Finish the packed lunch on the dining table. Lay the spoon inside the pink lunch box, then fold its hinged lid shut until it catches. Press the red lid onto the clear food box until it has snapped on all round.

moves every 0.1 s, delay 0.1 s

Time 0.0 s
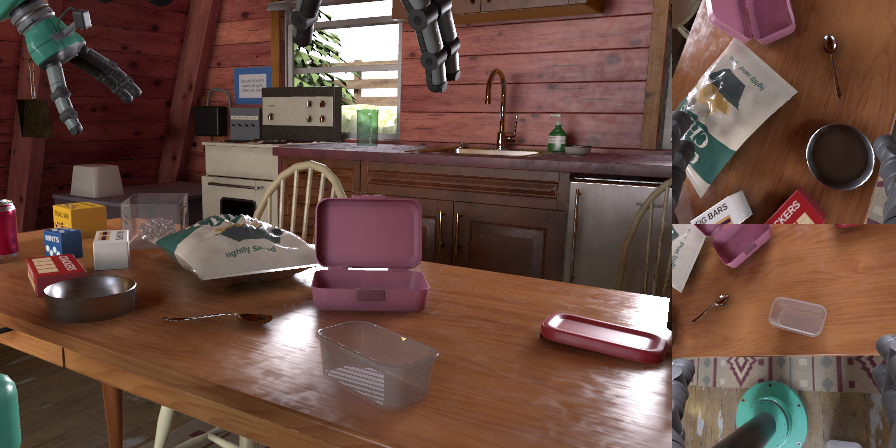C510 R507485395506586551581526448126t500425646i512574647m488574647e448405336 L409498506556582514471535411126t500575645i512426647m488426647e327412460

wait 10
R498502503499498499500t500506500i500494500m500494500
R494505508498496498500t500512500i500489500m500489500
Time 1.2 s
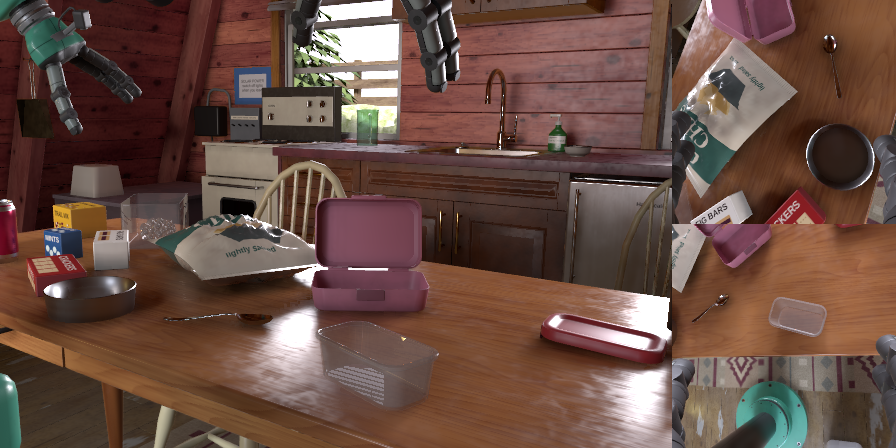C510 R507485395506586551581526448126t500425646i512574647m488574647e448405336 L409498506556582514471535411126t500575645i512426647m488426647e327412460

R489511516497492496500i500489500m500489500
R485516522496488494500t500510499i500489499m500489499
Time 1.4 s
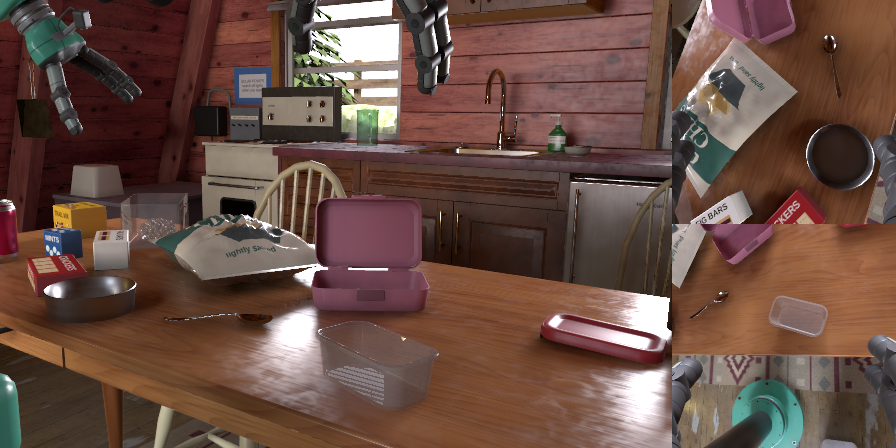C510 R506487397505586550583524450115t500433646i512566647m488566647e448405338 L409498506556582514471535411126t500575645i512426647m488426647e327412460

R481519526495485492500t500507500i500489500m500489500
R480520528494484491500t500506500i500489500m500489500
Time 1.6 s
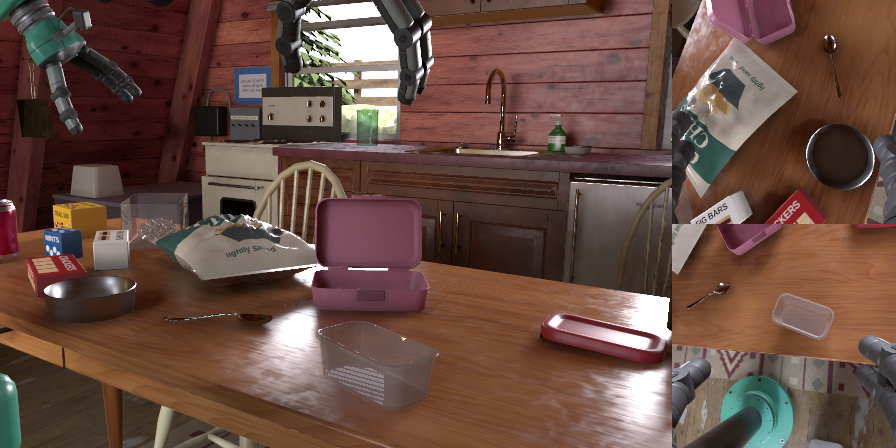C510 R503490402505588548589518458104t500439646i512559647m488559647e447405341 L409498506556582514471535411126t500575645i512426647m488426647e328412460

R479521529494483491500t500505500i500488500m500488500
R480522530494483492500t500506500i500489499m500489499
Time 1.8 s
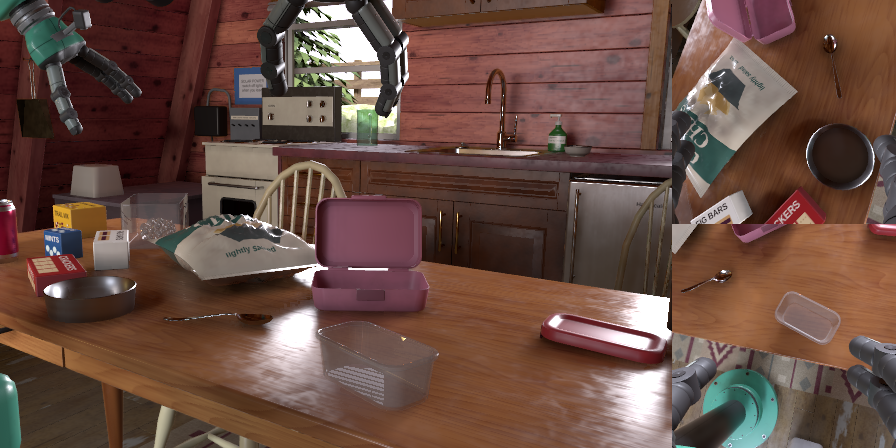C510 R498495408505590544594510468094t500442646i512553647m488553647e446405345 L409498506556582514471535411126t500575645i512426647m488426647e328412460

R479523529494483492500t500507499i500489494m500489494
R480522529494483491500t500508500i500488489m500488489
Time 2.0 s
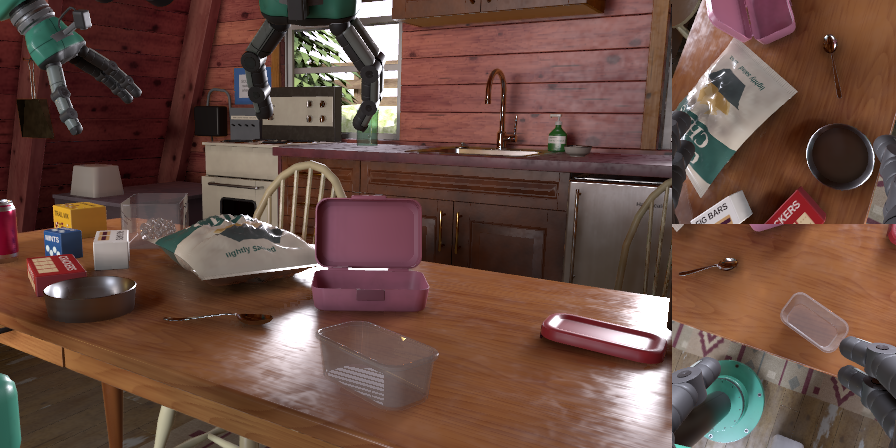C510 R494499414505591540598504480084t500445646i512546646m488546646e446406350 L409498506556582514471535411126t500575645i512426647m488426647e328412460

R480522529495484491500t500509499i500487485m500487485
R479523528495484492500t500509496i500489489m500489489
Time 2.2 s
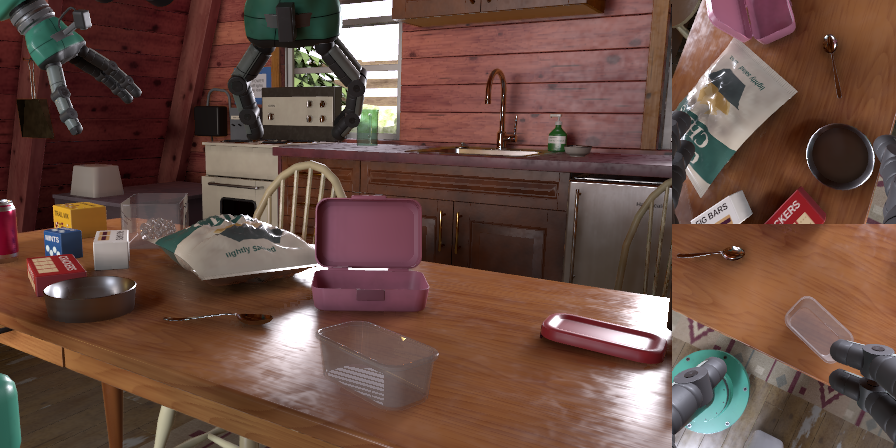C510 R490504420506593537600497492070t500450645i512537639m488537639e446406357 L409498506556582514471535411126t500575645i512426647m488426647e328412460

R480523528494483492500t500509492i500490494m500490494
R480522528494483492500t500509489i500490498m500490498
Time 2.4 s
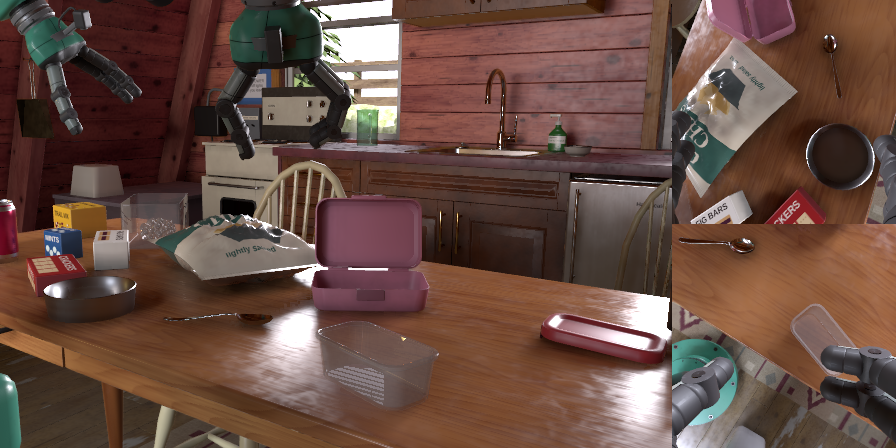C510 R486509426507594534600491503057t500456643i512530632m488530632e445407363 L409498506556582514471535411126t500575645i512426647m488426647e328412460

R481522528495484491500t500512487i500494499m500494499
R480523527495484491500t500511491i500494500m500494500
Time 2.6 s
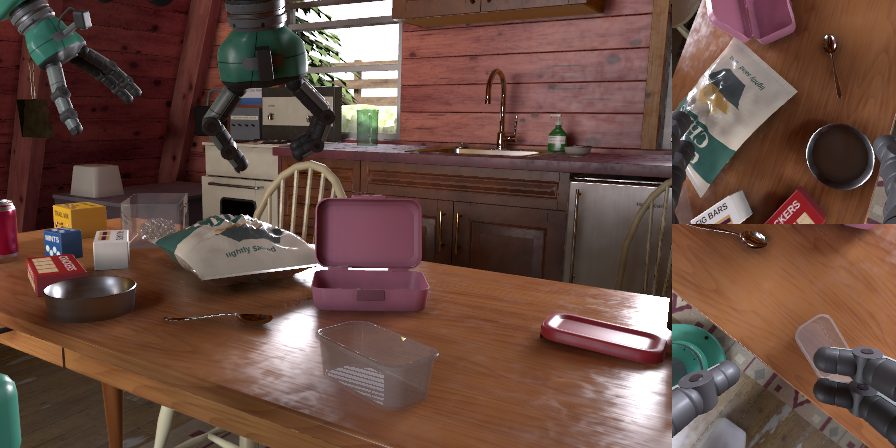C510 R482513432509595530598485516046t500462637i512525631m488525631e444408371 L409498506556582514471535411126t500575645i512426647m488426647e328412460

R479524527495483491500t500509495i500496500m500496500
R479524527495483492500t500506499
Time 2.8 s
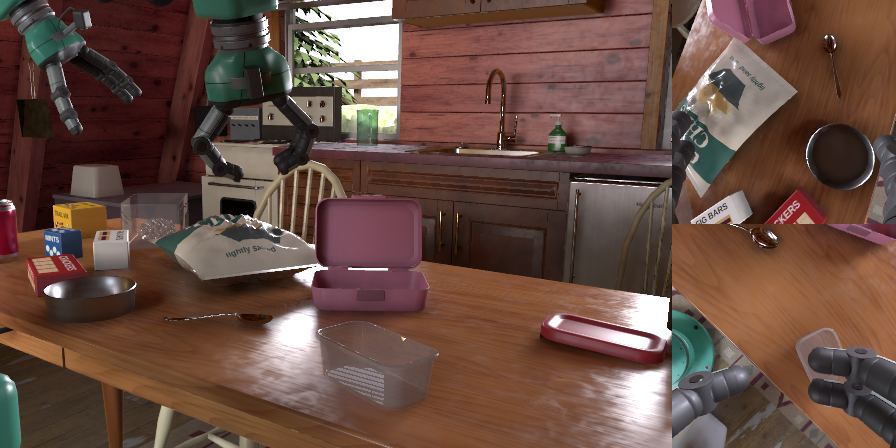C510 R479518437512595528594480528036t500470630i512523631m488523631e442410378 L409498506556582514471535411126t500575645i512426647m488426647e328412460

R479525528496482494500t500505500
R480526529497481496500t500504500
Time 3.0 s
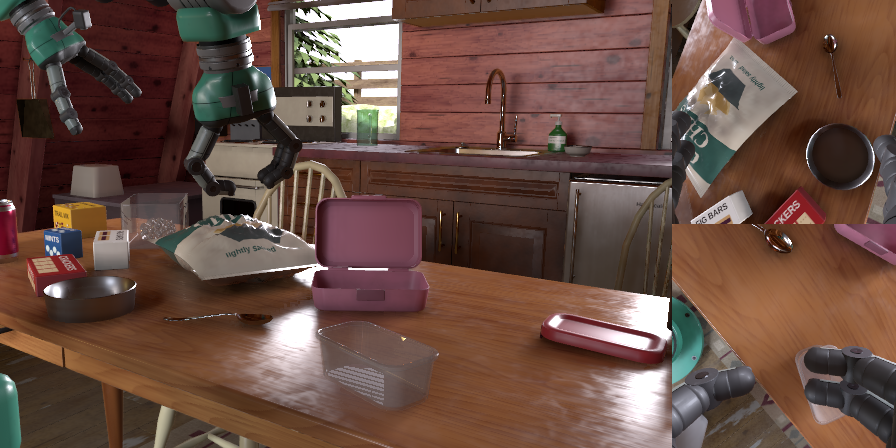C510 R474523443514596525589477540030t500473629i512521631m488521631e440411386 L409498506556582514471535411126t500575645i512426647m488426647e328412460

R480528529498481497500t500504499i500498499m500498499
R480527529499481497500t500502500i500499500m500499500
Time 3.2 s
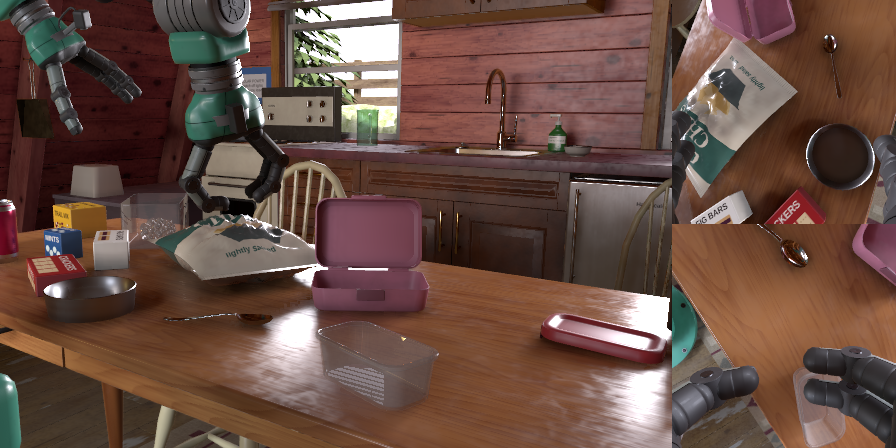C510 R470529449513596525582476552028t500476630i512520631m488520631e440414394 L409498506556582514471535411126t500575645i512426647m488426647e328412460

R480527529499481496500i500499499m500499499
R479528529498481496500t500503499i500497499m500497499
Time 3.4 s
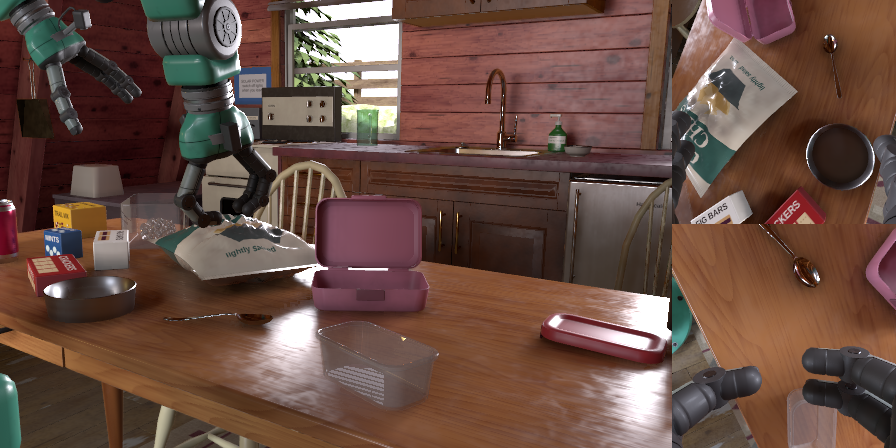C510 R466535455512596525573474563025t500477629i512519630m488519630e441417400 L409498506556582514471535411126t500575645i512426647m488426647e328412460

R480528529498481497500t500502500i500501500m500501500
R480529529498480497500
